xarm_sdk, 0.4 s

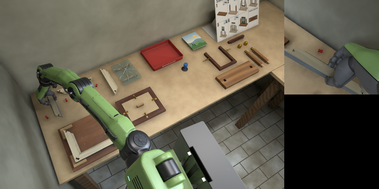R 380 -697 880, -24 1 -97, 96 13 -23, 23, tips 15 27 124, 24 64 126, 6 65 125, -10 42 57. Base. Camera 156 83 1922, -22 -50 -84, -92 39 1
arm.set_servo_cartesian([379.8, -697.0, 880.4, -166.5, -2.0, 96.9])
arm.set_gripper_position(203)
arm.move_thumb(15.0, 26.8, 124.0)
arm.move_index(23.5, 64.5, 125.6)
arm.move_middle(6.3, 65.0, 125.3)
arm.move_ring(-10.2, 42.0, 56.6)
base.move(0.0, 0.0, 0.0)

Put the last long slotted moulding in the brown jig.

arm.set_servo_cartesian([379.8, -698.1, 898.4, -165.8, -2.5, 97.2])
arm.set_gripper_position(73)
arm.move_thumb(17.0, 43.1, 119.4)
arm.move_index(22.9, 55.3, 122.3)
arm.move_middle(6.0, 57.1, 121.7)
arm.move_ring(-10.2, 42.0, 56.4)
base.move(0.2, 0.0, 0.0)
